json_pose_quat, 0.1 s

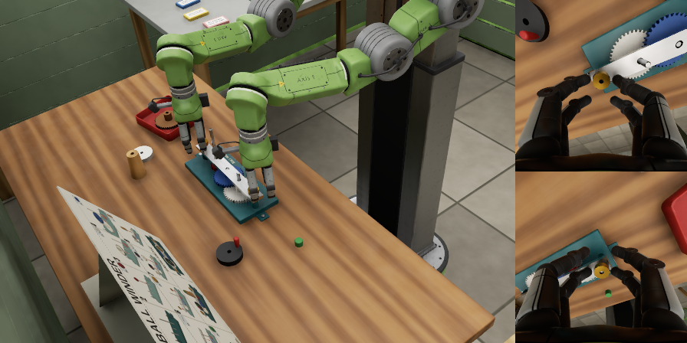R 498 -115 922, -1 0 -100, -44 -90 0, 30, tips 18 -23 146, 18 23 147, -18 23 147, -18 -23 147. L 464 128 921, 0 0 -100, -43 -90 0, 31, tips 19 23 147, 18 -23 147, -18 -23 146, -18 23 146. Base. Camera 903 921 1780, -36 -65 -67, -83 56 -10
{"right": {"position": [0.498, -0.115, 0.922], "rotation": [0.001, 0.974, -0.225, -0.004], "gripper": 0.030, "thumb": [0.018, -0.023, 0.146], "index": [0.018, 0.023, 0.147], "middle": [-0.018, 0.023, 0.147], "ring": [-0.018, -0.023, 0.147]}, "left": {"position": [0.464, 0.128, 0.921], "rotation": [0.001, -0.975, 0.221, 0.000], "gripper": 0.031, "thumb": [0.019, 0.023, 0.147], "index": [0.018, -0.023, 0.147], "middle": [-0.018, -0.023, 0.146], "ring": [-0.018, 0.023, 0.146]}, "base": [0.000, 0.000, 0.000]}

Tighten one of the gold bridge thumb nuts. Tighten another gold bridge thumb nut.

{"right": {"position": [0.500, -0.106, 0.922], "rotation": [-0.002, 0.999, 0.040, -0.002], "thumb": [0.018, -0.023, 0.147], "index": [0.018, 0.022, 0.146], "ring": [-0.018, -0.024, 0.147]}, "left": {"position": [0.463, 0.118, 0.922], "rotation": [0.001, -0.999, -0.038, 0.001], "ring": [-0.018, 0.022, 0.147]}}
